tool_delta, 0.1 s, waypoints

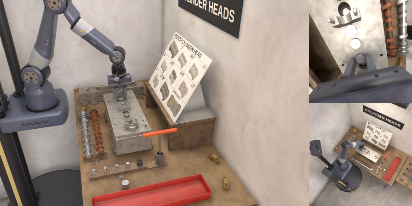R -177 680 1258, 0 100 0, -96 0 -27, 31. Base. Camera 793, -1 49 87, 100 1 0

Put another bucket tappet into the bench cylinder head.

R500500500500499499511 B500500500
